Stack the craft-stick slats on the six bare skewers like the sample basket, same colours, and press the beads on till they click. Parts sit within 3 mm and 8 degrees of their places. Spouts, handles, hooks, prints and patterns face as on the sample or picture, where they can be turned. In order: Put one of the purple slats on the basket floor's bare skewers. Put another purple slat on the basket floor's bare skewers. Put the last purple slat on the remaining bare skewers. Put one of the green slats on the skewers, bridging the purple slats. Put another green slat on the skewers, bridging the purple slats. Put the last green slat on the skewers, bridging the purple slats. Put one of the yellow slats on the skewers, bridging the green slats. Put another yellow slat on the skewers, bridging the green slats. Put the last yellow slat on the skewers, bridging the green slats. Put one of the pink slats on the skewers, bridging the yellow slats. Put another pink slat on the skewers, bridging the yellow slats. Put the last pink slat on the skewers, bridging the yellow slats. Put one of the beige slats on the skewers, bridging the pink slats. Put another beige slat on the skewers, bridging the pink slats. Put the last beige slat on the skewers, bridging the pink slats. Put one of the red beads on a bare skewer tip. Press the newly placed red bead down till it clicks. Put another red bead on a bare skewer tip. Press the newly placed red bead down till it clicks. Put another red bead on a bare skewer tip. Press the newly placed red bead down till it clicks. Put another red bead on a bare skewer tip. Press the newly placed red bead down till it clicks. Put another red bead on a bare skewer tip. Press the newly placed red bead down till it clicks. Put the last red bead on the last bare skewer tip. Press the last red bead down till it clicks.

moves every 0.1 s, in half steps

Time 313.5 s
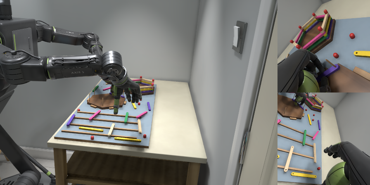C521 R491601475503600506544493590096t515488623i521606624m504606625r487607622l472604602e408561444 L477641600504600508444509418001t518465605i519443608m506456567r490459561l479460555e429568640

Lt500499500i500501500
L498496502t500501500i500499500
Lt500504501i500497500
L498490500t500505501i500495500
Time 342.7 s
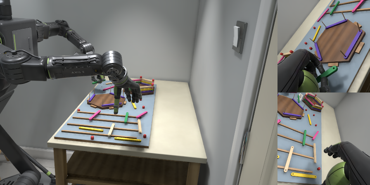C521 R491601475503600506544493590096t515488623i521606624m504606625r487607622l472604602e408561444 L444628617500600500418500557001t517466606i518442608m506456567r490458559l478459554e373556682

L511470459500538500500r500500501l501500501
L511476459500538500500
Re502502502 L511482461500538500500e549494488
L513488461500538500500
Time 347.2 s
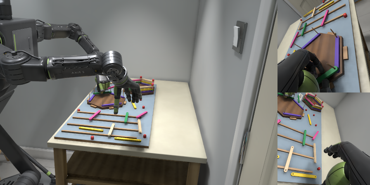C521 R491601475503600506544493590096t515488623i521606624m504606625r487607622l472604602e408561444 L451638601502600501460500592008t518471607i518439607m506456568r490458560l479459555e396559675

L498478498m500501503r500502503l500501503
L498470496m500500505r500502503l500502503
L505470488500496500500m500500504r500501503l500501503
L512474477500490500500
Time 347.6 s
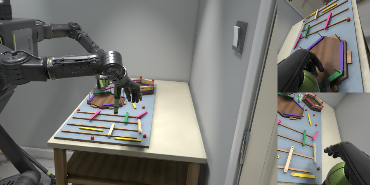C521 R491601475503600506544493590096t515488623i521606624m504606625r487607622l472604602e408561444 L451633600502600501459500591008t518470607i518437608m506457573r490460564l479461558e395558675

L524482452500480500500r500500502
L536488431500470500500m500500501
L545492419500466500500
L547496415500464500500
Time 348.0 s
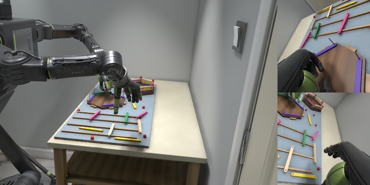C521 R491601475503600506544493590096t515488623i521606624m504606625r487607622l472604602e408561444 L459631587501600501443500582008t518470607i518437608m506457574r490460566l479461559e407558668

L545498415500462500500
L545498417500462500500
L545496417498462500500e566518423
L545498417498462500500e563518415
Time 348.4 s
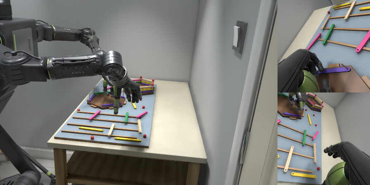C521 R491601475503600506544493590096t515488623i521606624m504606625r487607622l472604602e408561444 L469631569500600501423499564008t518470607i518437608m506457574r490460566l479461559e422562653

L545496417500464500500e557516410
L545498417500464500500e552516404
L545498417498464498500e544516401
L545500419498464498500
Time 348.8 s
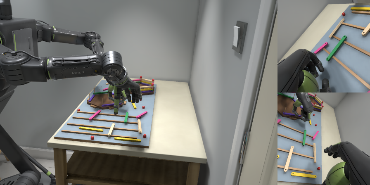C521 R491602475503600506544493590096t515488623i521606624m504606625r487607622l472604602e408561444 L480631549500600500407500538008t518470607i518437608m506457574r490460566l479461559e433566633

L545500419498464500500
L545506419500464500500
L540514427500468498500
L533522438500472498500
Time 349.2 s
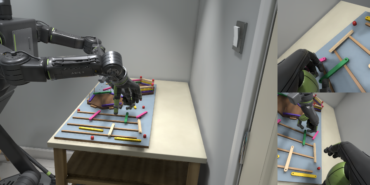C521 R491602475503600506544493590096t515488623i521606624m504606625r487607622l472604602e408561444 L490633532500600500401500514008t518470607i518437608m506457574r490460566l479461559e437570609

L523524458498480498500
L514522477498488500500
L507516493
L500508500e499502490
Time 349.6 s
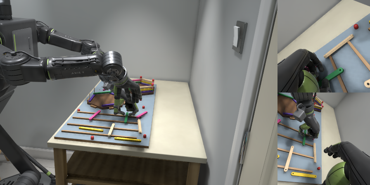C521 R491601475503600506544493590096t515488623i521606624m504606625r487607622l472604602e408561444 L493638527499600500400499506008t518470607i518437608m506457574r490460566l479461559e437573598

L498504502500500498500e500496494
hold
hold
hold
hold
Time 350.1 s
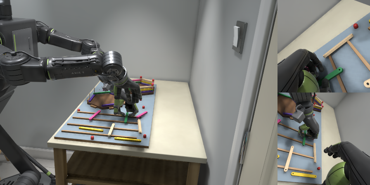C521 R491601475503600506544493590096t515488623i521606624m504606625r487607622l472604602e408561444 L493638527500600500400500506008t518470607i518437608m506457574r490460566l479461559e437573598

hold
L498496504
L498496506
hold
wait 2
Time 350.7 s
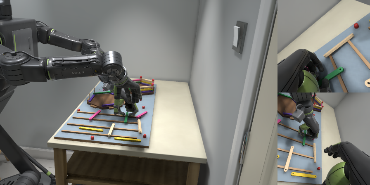C521 R491601475503600506544493590096t515488623i521606624m504606625r487607622l472604602e408561444 L493638528500600500400500506008t518470607i518437608m506457574r490460566l479461559e437572599

L498506502
L498514502
L498518502
L498516502
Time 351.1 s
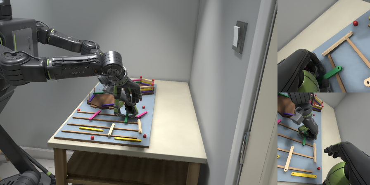C521 R491602475503600506544493590096t515488623i521606624m504606625r487607622l472604602e408561444 L493641527500600500400500506008t518470607i518437608m506457574r490460566l479461559e436574598

L498512502
L498508502
hold
hold
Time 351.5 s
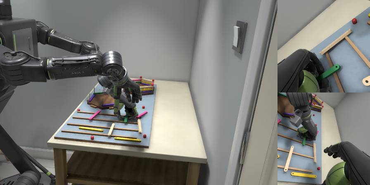C521 R491601475503600506544493590096t515488623i521606624m504606625r487607622l472604602e408561444 L493643527500600500400500506008t518470607i518437608m506457574r490460566l479461559e436575597

Lt499495499i500505500
hold
Lt500495500
Li500505500
